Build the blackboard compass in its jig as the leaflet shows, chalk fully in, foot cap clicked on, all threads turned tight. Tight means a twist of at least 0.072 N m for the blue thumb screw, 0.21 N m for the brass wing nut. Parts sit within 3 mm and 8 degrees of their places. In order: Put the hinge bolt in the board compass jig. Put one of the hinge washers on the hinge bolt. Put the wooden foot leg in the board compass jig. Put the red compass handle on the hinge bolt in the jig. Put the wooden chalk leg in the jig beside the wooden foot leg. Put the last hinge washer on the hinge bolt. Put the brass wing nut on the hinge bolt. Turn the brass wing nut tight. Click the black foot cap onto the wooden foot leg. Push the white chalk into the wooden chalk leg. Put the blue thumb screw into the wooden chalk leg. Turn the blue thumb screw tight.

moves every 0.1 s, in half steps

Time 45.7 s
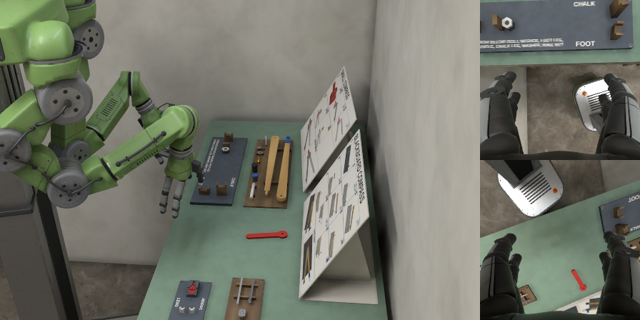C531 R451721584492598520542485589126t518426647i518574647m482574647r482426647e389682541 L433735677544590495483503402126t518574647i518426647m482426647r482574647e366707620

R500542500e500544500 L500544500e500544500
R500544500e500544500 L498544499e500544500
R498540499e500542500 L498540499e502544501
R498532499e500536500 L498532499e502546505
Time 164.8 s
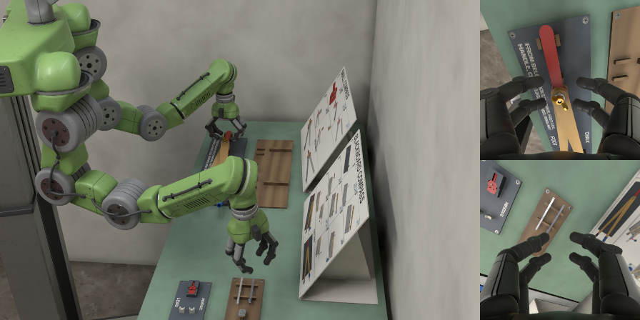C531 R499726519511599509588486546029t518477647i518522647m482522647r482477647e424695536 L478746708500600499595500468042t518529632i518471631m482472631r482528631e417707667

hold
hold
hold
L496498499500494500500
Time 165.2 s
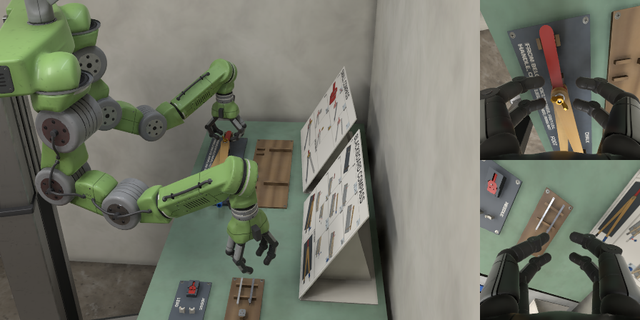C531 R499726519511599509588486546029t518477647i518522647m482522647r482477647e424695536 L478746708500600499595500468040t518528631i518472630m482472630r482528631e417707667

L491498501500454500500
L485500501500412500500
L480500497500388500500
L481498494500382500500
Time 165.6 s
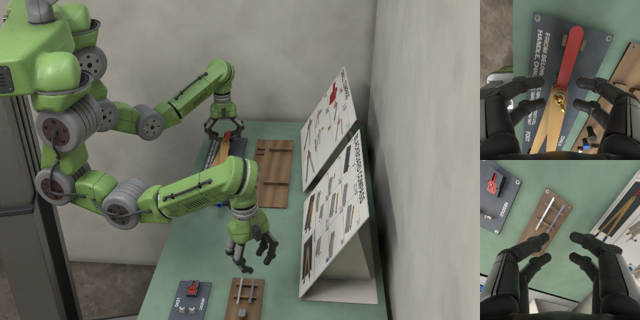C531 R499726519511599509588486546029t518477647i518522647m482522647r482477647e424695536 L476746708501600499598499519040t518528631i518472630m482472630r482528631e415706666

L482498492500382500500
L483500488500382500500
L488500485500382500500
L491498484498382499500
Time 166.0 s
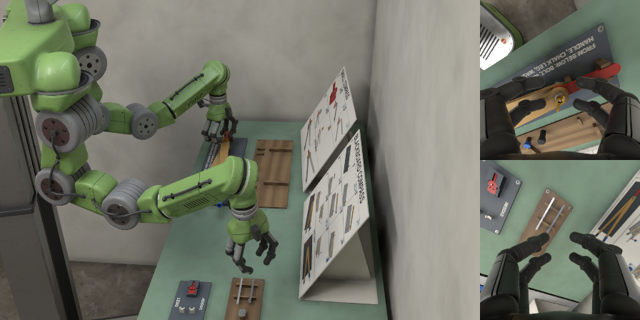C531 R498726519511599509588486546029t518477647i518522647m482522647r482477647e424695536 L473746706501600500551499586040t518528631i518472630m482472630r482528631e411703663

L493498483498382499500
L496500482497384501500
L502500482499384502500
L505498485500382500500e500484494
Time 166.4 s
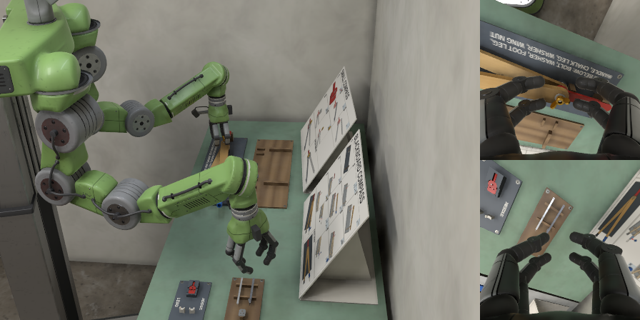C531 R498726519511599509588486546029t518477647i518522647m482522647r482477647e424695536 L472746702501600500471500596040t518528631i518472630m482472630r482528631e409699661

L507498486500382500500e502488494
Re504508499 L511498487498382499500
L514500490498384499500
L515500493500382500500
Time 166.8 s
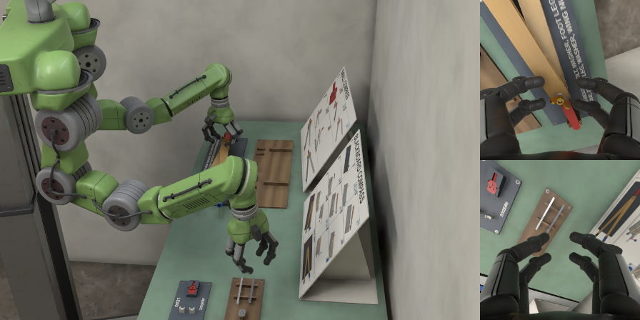C531 R499726519511599509588486546029t518477647i518522647m482522647r482477647e425696535 L475746700500600500409500542040t518528631i518472630m482472630r482528631e410696660

L516498497500382500500
L515498501500382500500
L515498505501382498500
L514496507501382498500
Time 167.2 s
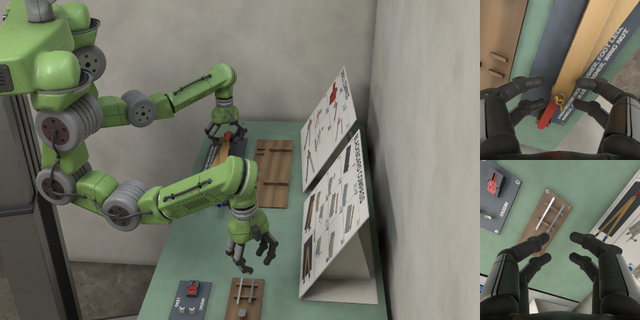C531 R499726519511599509588486546029t518477647i518522647m482522647r482477647e425696535 L478746699500600500408500461040t518528631i518472630m482472630r482528631e412691661

L511498510500384500500
L508498513498382499500
L505498516501382498500e511486510
L502498518501382498500
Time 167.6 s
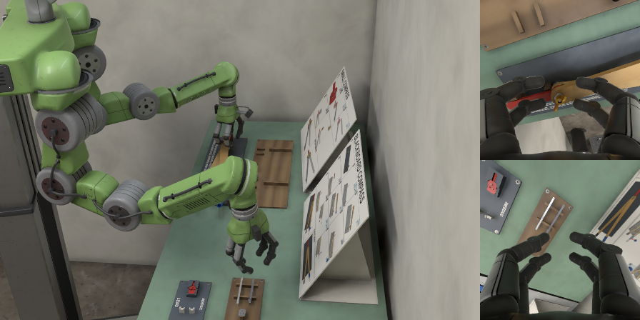C531 R499726519511599509588486546029t518477647i518522647m482522647r482477647e425696535 L481746702500600500468500405040t518528631i518472630m482472630r482528631e414686663

L499500516500384500500
L497498516500382500500
L492498516500382500500e502492507
L488498515500382500500e496498505
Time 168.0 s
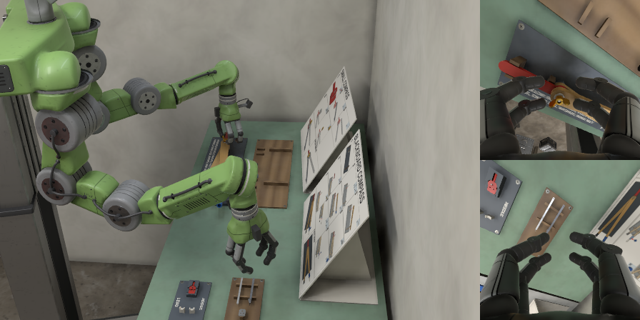C531 R499726519511599509588486546029t518477647i518522647m482522647r482477647e425696535 L480746706500600499548499412040t518528631i518472630m482472630r482528631e415683664

L485498512500382500500e495504502
L484498509500390500500e493502502
L488500504500428500500e496502501
Le500500500
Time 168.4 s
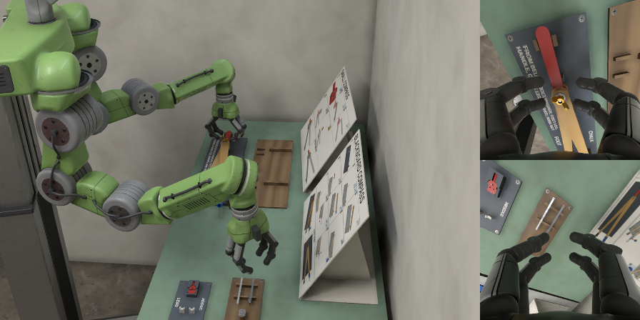C531 R498726519511599509588486546029t518477647i518522647m482522647r482477647e425696535 L478746708500600499593499463040t518528631i518472630m482472630r482528631e414683665

hold
L498498499500500500500
hold
hold
Lt500497500i500502501m500502501r500497500
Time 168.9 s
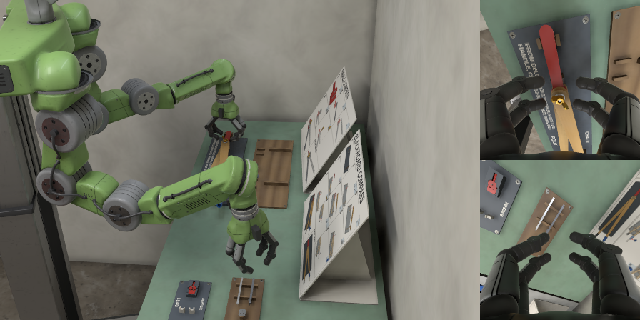C531 R499726519511599509588486546029t518477647i518522647m482522647r482477647e425696535 L478746708500600499595499468040t518528631i518472630m482472630r482528631e414683665

Lt500495500i500505501m500505501r500495500
Li500505500m500505500r500495500
Lt500497500i500505500m500505500r500495500
Lt500498500i500505500m500506500r500495500
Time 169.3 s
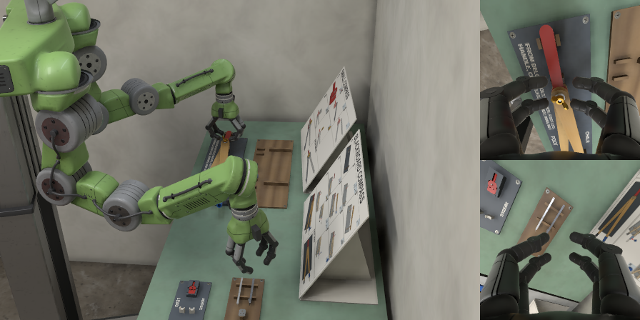C531 R499726519511599509588486546029t518477647i518522647m482522647r482477647e425696535 L478746708500600499595499468031t518523631i518476631m482476631r482523631e414683665

Li500505500m500505500r500495500
Lt500497500i500505500m500505500r500495500
Lt500497500i500505500m500505500r500495500
Lt500496500i500505500m500505500r500495500
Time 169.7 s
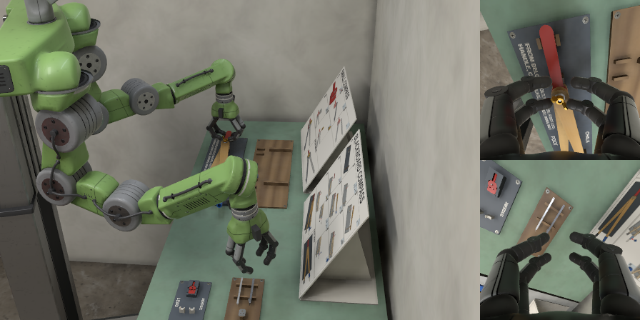C531 R499726519511599509588486546029t518477647i518522647m482522647r482477647e425696535 L478746708501600499595499468023t518521631i518482631m482482631r482517631e414683665

Lt500496500i500505500m500505500r500495500
Lt500496500i500505500m500505500r500495500
Lt500496500i500505500m500505500r500500499
Lt500496500i500505500m500500499r500501500
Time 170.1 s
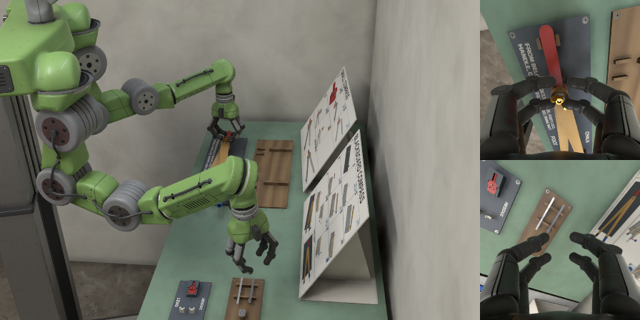C531 R499726519511599509588486546029t518477647i518522647m482522647r482477647e425696535 L478745708501600499595499468014t518517631i518487631m482486631r482514631e414683665

L498500499t500495499i500505500r500501499
Lt500495499i500505499m500499499
Lt500495500i500505500
Lt500496500i500504500
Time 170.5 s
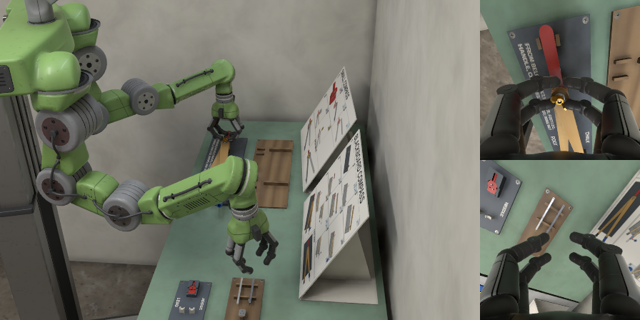C531 R499726519511599509588486546029t518477647i518522647m482522647r482477647e425696535 L478746708500600499595499468001t518510630i518493630m482486631r482515630e414683665

Lt500496500
Lt500496500
Lt500496499
Lt500500499i500504498m500503499r500497499
Lt500500498i500505497
Lt500499498i500506497m500504499r500496499
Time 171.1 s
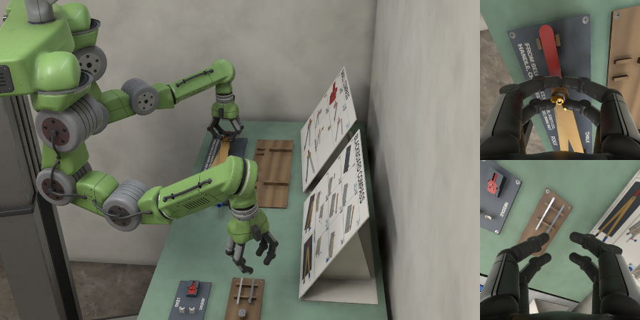C531 R499726519511599509588486546029t518477647i518522647m482522647r482477647e425696535 L478746708500600499595499468000t518508631i518495631m482487630r482514630e414683665

hold
L498498499500508500500i500504498
L504498495500546500500
L509498492500590500500
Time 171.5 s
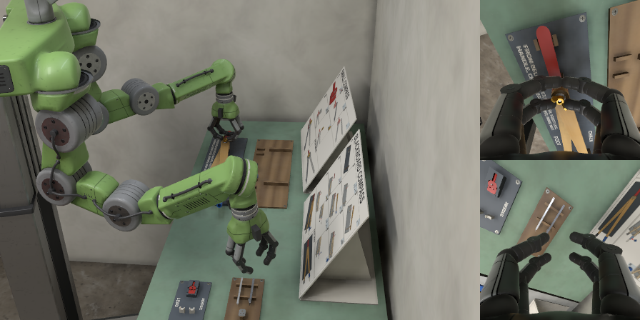C531 R499726519511599509588486546029t518477647i518522647m482522647r482477647e425696535 L478746707500600499590499457000t518508631i518496631m482488631r482514631e414683665

L513500487501614498500
L509500486501618498500
L506500483503618499500t500498499i500503498
L502500482502618501500
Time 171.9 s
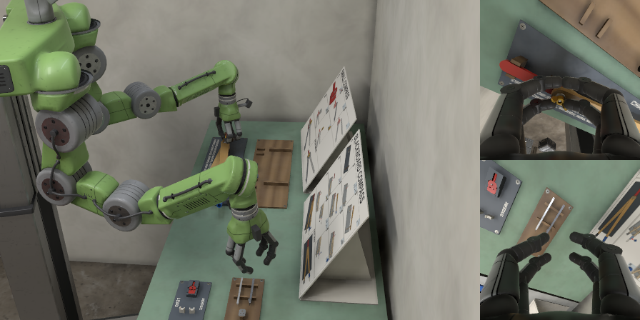C531 R499726519511599509588486546029t518477647i518522647m482522647r482477647e425696535 L481746705500600500539499408000t518508631i518496631m482488631r482514631e415686664

L498500480500618500500
L496500482500618500500t500499499
L491500482500618500500
L488500485500618500500
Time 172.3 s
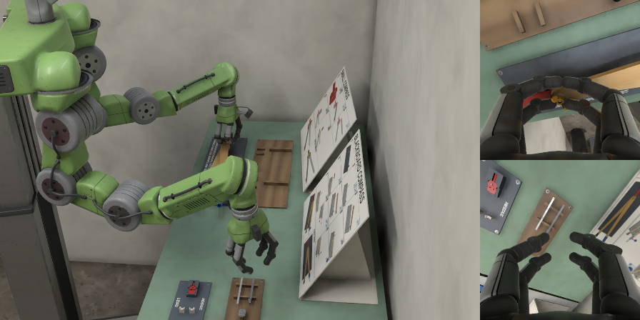C531 R499726519511599509588486546029t518477647i518522647m482522647r482477647e425696535 L480746701500600501449501414000t518509631i518496631m482488631r482514631e414690662

L485500488500618500500
L482500490500618500500
L481500494500618500500i500502498
L480500497500618500500
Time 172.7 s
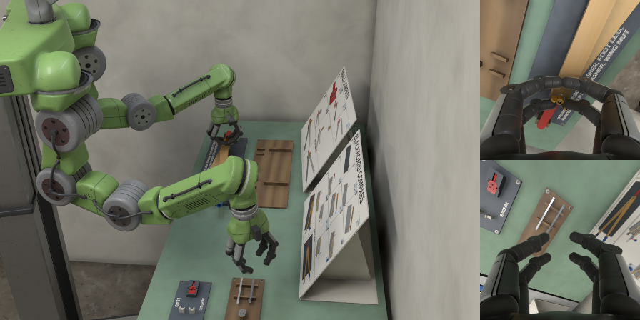C531 R499726519511599509588486546029t518477647i518522647m482522647r482477647e425696535 L477746699501600500402501481000t518509631i518496630m482487631r482513631e411694660

L480500502500618500500
L482500504499618502500
L482500509501618503500
L483500511502618501500
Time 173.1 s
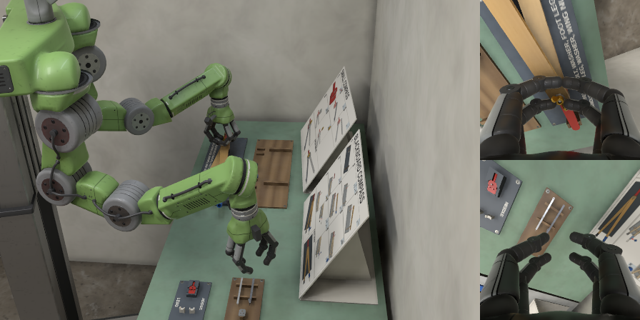C531 R498726519511599509588486546029t518477647i518522647m482522647r482477647e425696535 L474746700501600500420500560000t518509630i518496630m482488631r482513631e409698660

L487500514500618500500
L490500516500618500500
L494500517500618500500
L498500518500618500500
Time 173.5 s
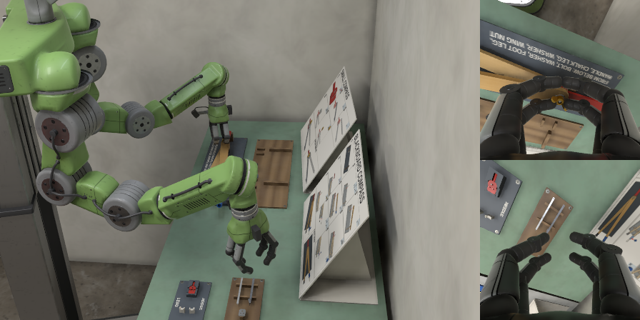C531 R498726519511599509588486546029t518477647i518522647m482522647r482477647e425696535 L472746703501600500491500600000t518509630i518496630m482488630r482513630e409701662

L502498518502618501500
L505498516503618499500
L508500513501618498500
L511500512500618500500
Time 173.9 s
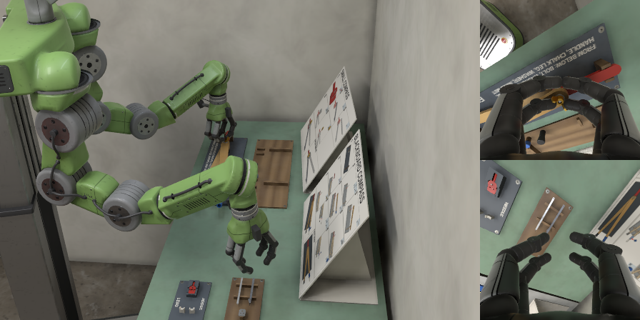C531 R499726519511599509588486546029t518477647i518522647m482522647r482477647e425696535 L473746707501600499568500573000t518509630i518496630m482488630r482513631e412704664

L514498509502618501500
L515498505503616499500
L516500501501618498500
L515500499501610498500
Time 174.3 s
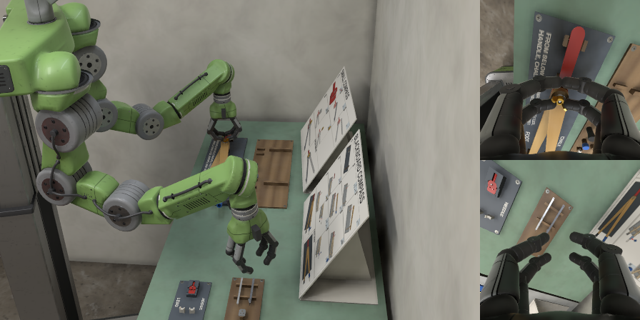C531 R499726519511599509588486546029t518477647i518522647m482522647r482477647e425696535 L476746708500600499600500499000t518509630i518496630m482488630r482513631e415706666

L510498497500572500500
hold
hold
Le502516501
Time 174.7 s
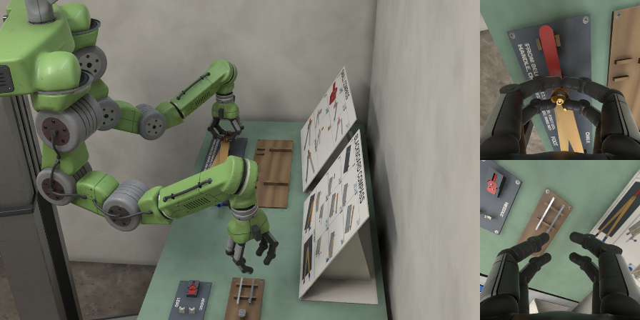C531 R499726519511599509588486546029t518477647i518522647m482522647r482477647e425696535 L478746708500600499595500468000t518509630i518496630m482488631r482513631e417706667

hold
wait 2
Lt500499499
Lt500504500i500496500m500498499r500502499
Lt500514501i500484501m500490500r500509500
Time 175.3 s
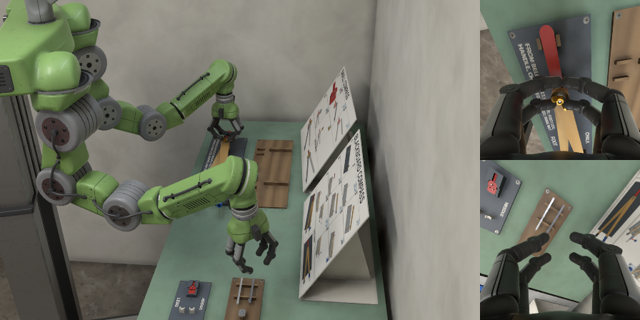C531 R499726519511599509588486546029t518477647i518522647m482522647r482477647e425696535 L478746708500600499595500468000t518509630i518495630m482487630r482513630e417707667

Lt500519501i500476501m500485500r500514500
Lt500517501
Lt500509500r500508500
Lm500496500
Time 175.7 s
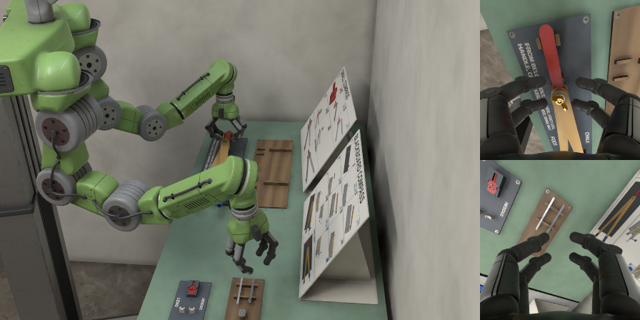C531 R499726519511599509588486546029t518477647i518522647m482522647r482477647e425696535 L478746708500600499595500468038t518528631i518474631m482474630r482526631e417707667

hold
L497500501500494500500t500499499i500500499
L491500501500454500500
L483498500500410500500
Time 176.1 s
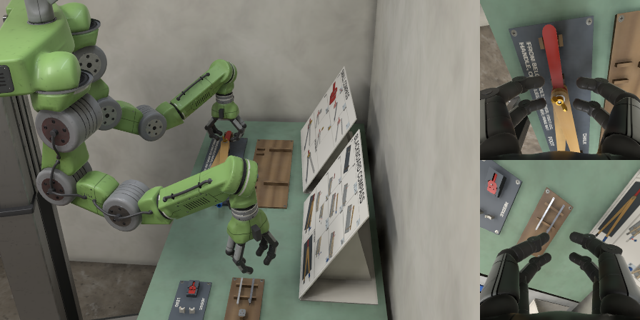C531 R499726519511599509588486546029t518477647i518522647m482522647r482477647e425696535 L477746708500600499598500479041t518529630i518472630m482472630r482528630e417707667

L480498497500388500500e482496492
L481498494500384500500e486500491
L482500492500382500500
L485500488500382500500
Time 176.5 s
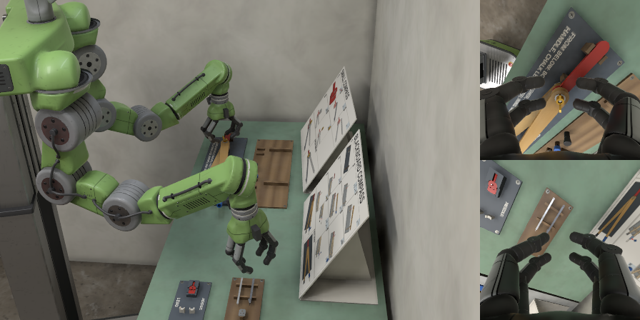C531 R498726519511599509588486546029t518477647i518522647m482522647r482477647e425695535 L474746707501600500582499557041t518528630i518472630m482472630r482528630e413706665

L488500485498382499500
L491498484498382499500
L493498483499382502500
L498498482499382502500
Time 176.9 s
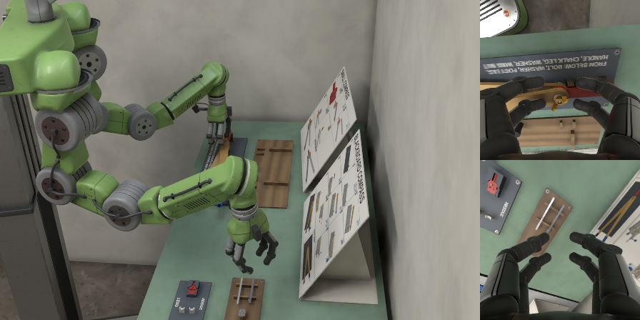C531 R498726519511599509588486546029t518477647i518522647m482522647r482477647e425695535 L472746704501600500513500599040t518528630i518472630m482472630r482528630e410703662

L502498482498382499500
L504500482498382499500
L508500484498382499500
L511498487500382500500
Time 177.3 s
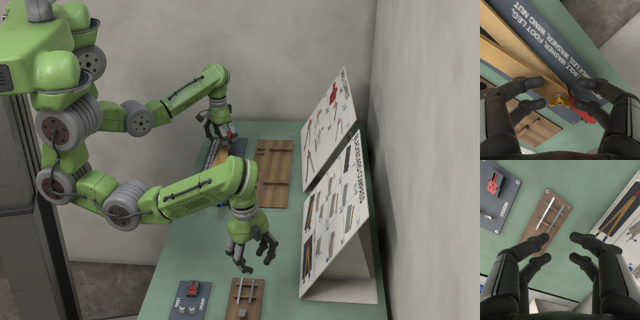C531 R499726519511599509588486546029t518477647i518522647m482522647r482477647e425696535 L473746701501600500434501575040t518528630i518472630m482472630r482528630e409699660

L514498490500384500500e509484499
L515498493500382500500e510486501
L516498497498382499500
L516498501498382499500
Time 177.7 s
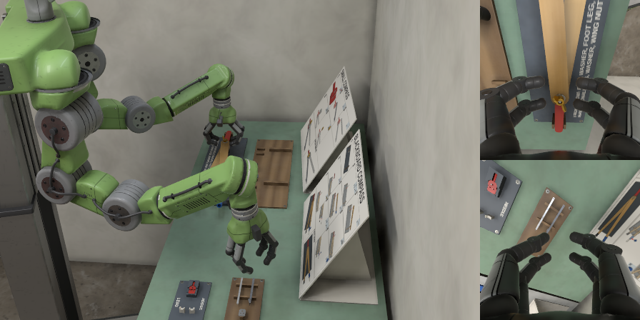C531 R499726519511599509588486546029t518477647i518522647m482522647r482477647e424695536 L477746699500600500400500502040t518528630i518472630m482472630r482528630e411695660

L513500505500382500500
L513498506500382500500
L511498510501384498500
L510498514501382498500
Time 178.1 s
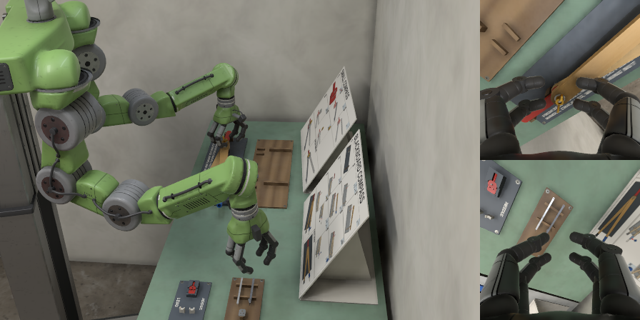C531 R499726519511599509588486546029t518477647i518522647m482522647r482477647e424695536 L480746700500600500432500427040t518528630i518472630m482472630r482528630e413690662

L505498516500382500500
L502496518500382500500e511486512
L500498517501382498500
L497500516501384498500
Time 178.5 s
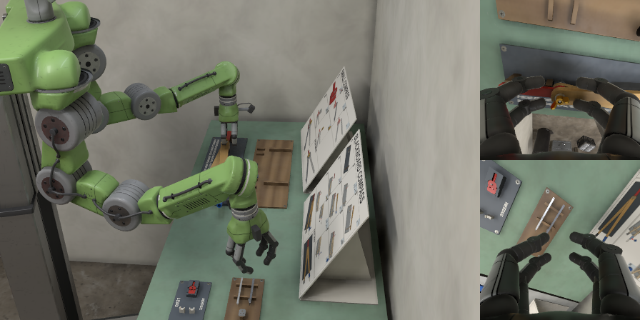C531 R499726519511599509588486546029t518477647i518522647m482522647r482477647e424695535 L481746704500600500509500400040t518528630i518472630m482472630r482528630e415686664

L490498516500384500500
L487498514500382500500
L485498512500382500500e494494504
L484500509500390500500e493502502
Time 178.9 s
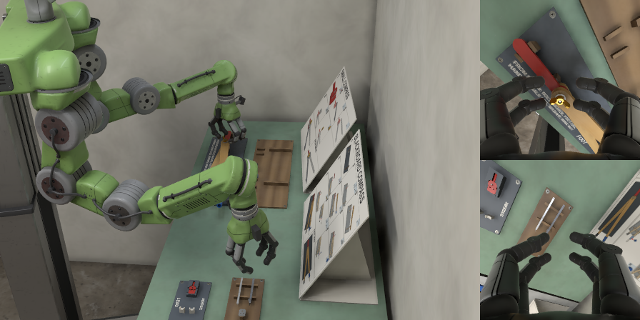C531 R499726519511599509588486546029t518477647i518522647m482522647r482477647e424695535 L479746707500600500579500439040t518528630i518472630m482472630r482528630e414683665

L490500505500428500500
L495498502500470500500
hold
hold
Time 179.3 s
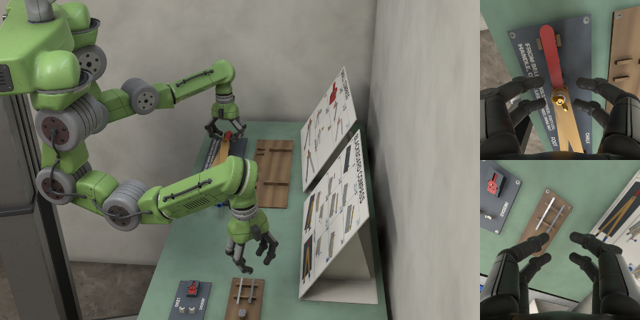C531 R499726519511599509588486546029t518477647i518522647m482522647r482477647e425696535 L478746708500600499595500468040t518528630i518472630m482472630r482528630e414683665

Lt500497500i500502500m500503500r500497500
Lt500495500i500505500m500505500r500495500
hold
Lt500497500i500505500m500505500r500495500
Lt500498500i500505500m500505500r500495500
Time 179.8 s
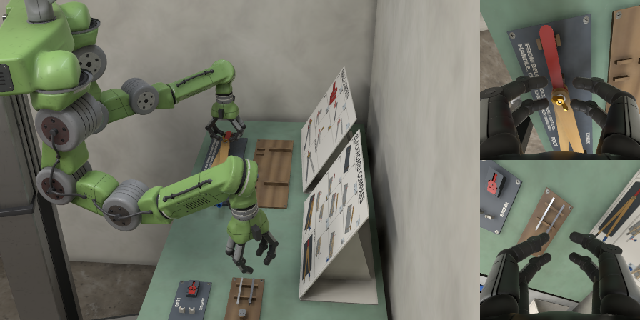C531 R499726519511599509588486546029t518477647i518522647m482522647r482477647e425696535 L478746708500600499595500468031t518524630i518477630m482477630r482523630e414683665

Lt500498500m500505500r500495500
Lt500497500i500504500m500505500r500495500
L498498499t500497500i500504500m500505500r500495500
Lt500496500i500504500m500505500r500495500
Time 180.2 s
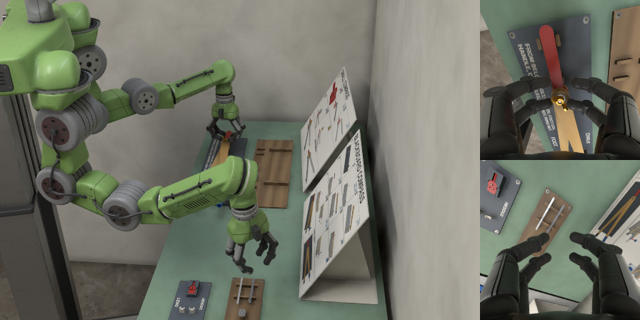C531 R499726519511599509588486546029t518477647i518522647m482522647r482477647e425696535 L478746708500600499595500468023t518521630i518481630m482482630r482517630e414683665

Lt500496500i500504500m500505500r500495500
Lt500496500i500504500m500505500r500495500
Lt500496500i500504500m500505500r500495500
Lt500496500i500504500m500505500r500501500
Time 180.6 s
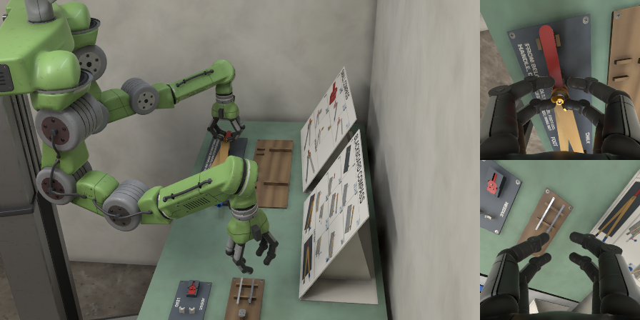C531 R499726519511599509588486546029t518477647i518522647m482522647r482477647e425696535 L478746708500600499595500468014t518516630i518486630m482487631r482513631e414683665

Lt500496500i500504500m500500499
Lt500496500i500504500m500499499r500501499
Lt500496500i500504500
Lt500496500i500504500
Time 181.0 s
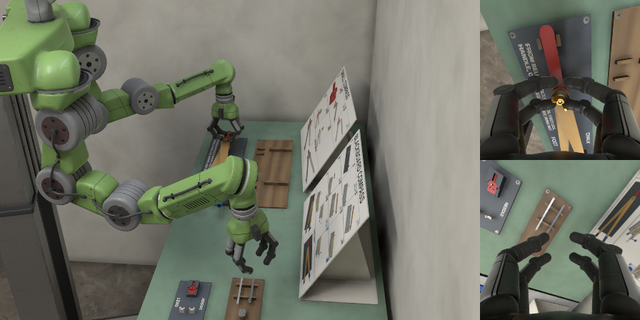C531 R498726519511599509588486546029t518477647i518522647m482522647r482477647e425696535 L478746708500600499595500468006t518512631i518490630m482487630r482515631e414683665

Lt500496500i500505500
Lt500496500
Lt500496500i500503500
Lt500498500i500501500
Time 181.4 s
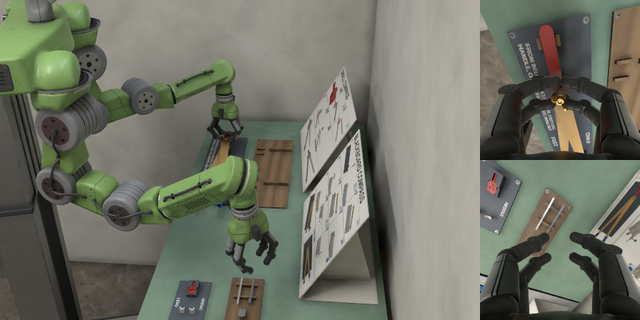C531 R499726519511599509588486546029t518477647i518522647m482522647r482477647e425696535 L478746708500600499595500468000t518507631i518494631m482487630r482514630e414683665

Lt500500499i500503498m500503499r500497499
hold
Lt500499499i500504498m500504499r500496499
Lt500498499
hold
L499498497500508500500
L504500495500546500500r500496498
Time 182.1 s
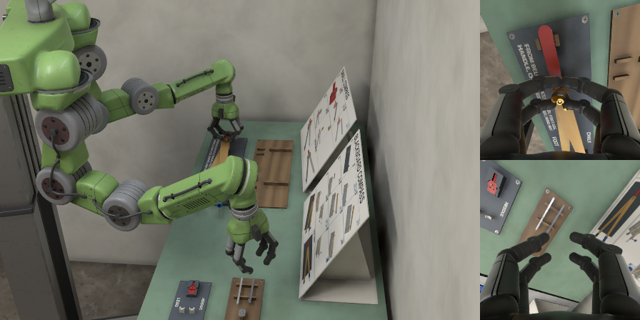C531 R499726519511599509588486546029t518477647i518522647m482522647r482477647e425696535 L478746708500600499593500463000t518507631i518495630m482488630r482514631e414683665

L510500491500588500500
L511498487501612498500
L510498484501616498500
Re502498501 L506498483501616498500e504524495
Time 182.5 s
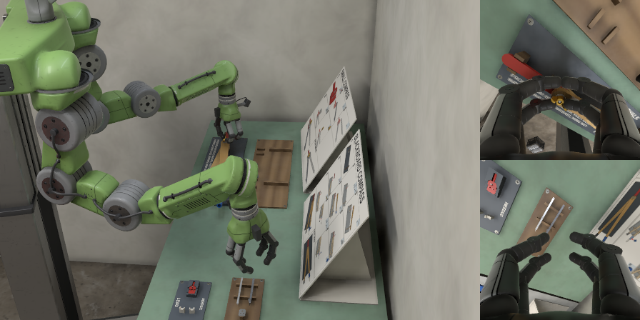C531 R499726519511599509588486546029t518477647i518522647m482522647r482477647e425696536 L481746705500600500541500409000t518507631i518495630m482487631r482514631e415685664

L502498482500616500500
L498498480500616500500
L496498482500616500500
L491498482501616498500
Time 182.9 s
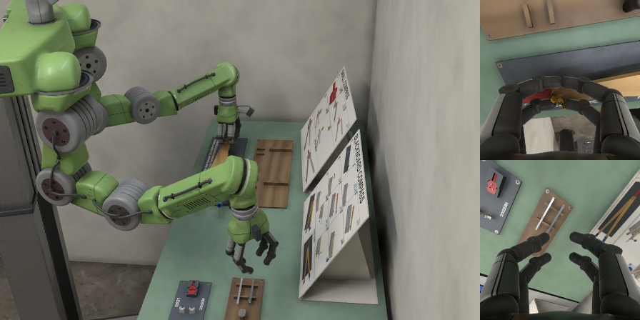C531 R499726519511599509588486546029t518477647i518522647m482522647r482477647e424695536 L481746702500600500461500408000t518507631i518495630m482487631r482514631e414689663

L489498483501616498500
L486498487500616500500
L484500490502616501500
L484500492502616501500
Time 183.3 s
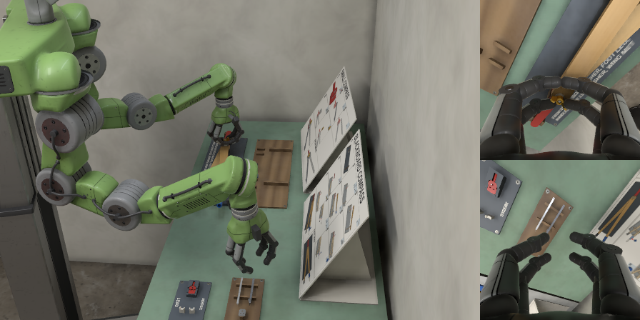C531 R499726519511599509588486546029t518477647i518522647m482522647r482477647e424695536 L478746699501600501406501465000t518507631i518495630m482487631r482514631e412693661

L480498495500616500500
L481498500499618502500
L482498502500618500500
L483498507502618501500t500499499
